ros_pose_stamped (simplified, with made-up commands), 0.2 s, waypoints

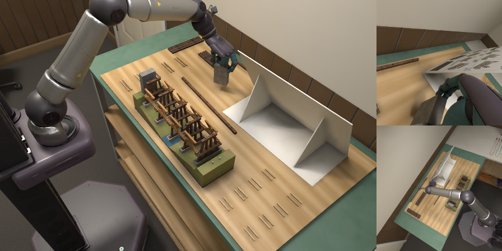R 698 -67 128, 0 0 -100, 44 -90 0, 52, tips 16 12 125, 21 79 125, 4 78 126, -10 40 66, -21 39 59. Base. Camera 28 -783 861, 39 55 -74, 81 -58 0
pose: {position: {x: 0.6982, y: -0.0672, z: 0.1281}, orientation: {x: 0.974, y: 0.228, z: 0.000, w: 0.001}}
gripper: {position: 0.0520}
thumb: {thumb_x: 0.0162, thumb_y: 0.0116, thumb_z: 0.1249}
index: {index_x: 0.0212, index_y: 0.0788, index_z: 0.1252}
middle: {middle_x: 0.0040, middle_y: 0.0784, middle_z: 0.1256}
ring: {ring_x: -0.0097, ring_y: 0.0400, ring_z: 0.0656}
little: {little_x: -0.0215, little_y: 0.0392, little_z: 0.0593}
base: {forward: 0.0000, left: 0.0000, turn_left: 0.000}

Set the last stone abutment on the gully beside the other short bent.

pose: {position: {x: 0.6871, y: -0.0737, z: 0.1492}, orientation: {x: 0.972, y: 0.237, z: 0.000, w: 0.002}}
gripper: {position: 0.0372}
thumb: {thumb_x: 0.0161, thumb_y: 0.0211, thumb_z: 0.1243}
index: {index_x: 0.0212, index_y: 0.0753, index_z: 0.1248}
middle: {middle_x: 0.0041, middle_y: 0.0730, middle_z: 0.1245}
ring: {ring_x: -0.0097, ring_y: 0.0400, ring_z: 0.0657}
little: {little_x: -0.0213, little_y: 0.0392, little_z: 0.0594}
